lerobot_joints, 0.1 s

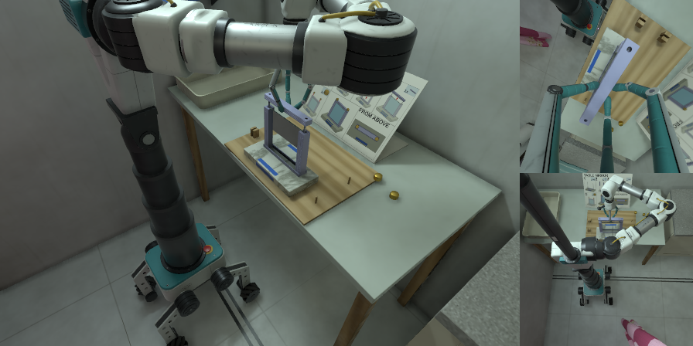R joints 92 60 -90 119 -87 94 -117, 379 -214 1079, -6 -3 -100, 100 -7 -6, 26, tips 0 -22 200, 13 11 199, -15 12 199. Torso joints 467. Base. Camera -144 -768 1530, 43 58 -69, 79 -61 -2
{"j1.pos": 91.7, "j2.pos": 60.3, "j3.pos": -89.9, "j4.pos": 119.2, "j5.pos": -86.8, "j6.pos": 94.3, "j7.pos": -117.0, "grip.pos": 15, "thumb_x.pos": 0.0, "thumb_y.pos": -22.3, "thumb_z.pos": 200.1, "index_x.pos": 13.1, "index_y.pos": 11.3, "index_z.pos": 198.8, "middle_x.pos": -14.6, "middle_y.pos": 11.7, "middle_z.pos": 198.5, "t1.pos": 467.3, "forward.pos": 0.0, "left.pos": 0.0, "turn_left.pos": 0.0}

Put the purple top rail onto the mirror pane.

{"j1.pos": 91.6, "j2.pos": 60.3, "j3.pos": -90.2, "j4.pos": 121.8, "j5.pos": -90.0, "j6.pos": 93.7, "j7.pos": -114.8, "grip.pos": 15, "thumb_x.pos": 0.0, "thumb_y.pos": -19.5, "thumb_z.pos": 199.1, "index_x.pos": 15.1, "index_y.pos": 9.1, "index_z.pos": 198.7, "middle_x.pos": -16.9, "middle_y.pos": 10.3, "middle_z.pos": 198.4, "t1.pos": 467.3, "forward.pos": 0.0, "left.pos": 0.1, "turn_left.pos": 0.0}
